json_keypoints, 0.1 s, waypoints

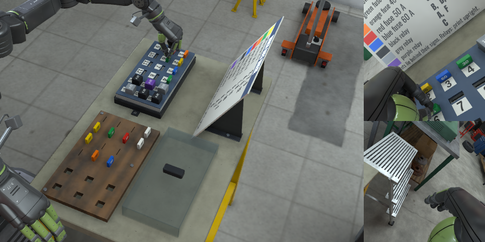R 594 -274 283, 0 0 -100, 100 0 0, 96, tips 15 -12 123, 21 106 124, 4 106 125, -13 107 122, -28 104 102. L 463 574 57, 2 1 -100, -100 -8 -2, 0, tips 15 -40 124, 20 -48 125, 7 -43 70, -10 -41 62, -21 -40 56. Camera 1019 -614 1138, -25 63 -73, 89 45 7
{"right": {"points": [594.4, -274.6, 403.5, 536.4, -274.5, 283.4, 652.4, -274.4, 283.5], "thumb": [15.0, -12.1, 123.1], "index": [21.1, 105.6, 124.2], "middle": [4.0, 106.3, 125.3], "ring": [-12.5, 106.7, 121.6], "little": [-28.1, 104.4, 102.2]}, "left": {"points": [460.9, 573.2, 177.2, 453.2, 573.1, 57.0, 473.1, 574.7, 57.4], "thumb": [14.5, -39.7, 123.9], "index": [19.6, -48.3, 124.8], "middle": [6.6, -43.5, 70.2], "ring": [-10.0, -40.7, 62.4], "little": [-21.2, -39.6, 56.5]}}

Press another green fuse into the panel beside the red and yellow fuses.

{"right": {"points": [597.1, -272.5, 402.4, 538.8, -272.8, 282.5, 654.8, -272.8, 282.3]}, "left": {"points": [463.7, 573.2, 180.7, 452.3, 572.5, 60.8, 473.0, 574.2, 60.6], "thumb": [18.6, -67.5, 110.9], "index": [22.0, -22.5, 110.4], "middle": [6.6, -43.5, 66.1], "ring": [-9.9, -41.2, 58.1], "little": [-20.9, -40.7, 53.1]}}
